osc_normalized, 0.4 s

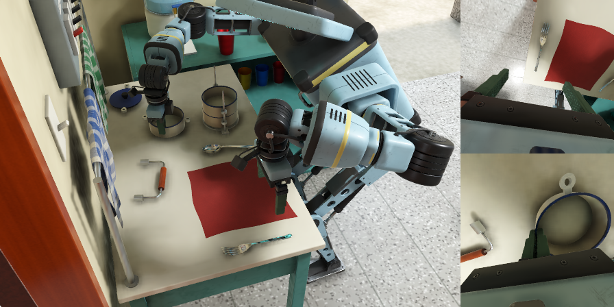R 583 -76 168, 0 1 -100, -39 -92 -1, 3. L 395 431 344, 0 0 -100, 0 -100 0, 110. Base. Camera 662 1095 1145, -18 -70 -69, -96 28 -3

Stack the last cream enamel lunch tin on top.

[0.000, 0.000, 0.063, 0.000, 0.000, 0.000, 1.00, 0.000, 0.000, 0.000, 0.000, 0.000, 0.000, -1.00, 0.000, 0.000, 0.000]
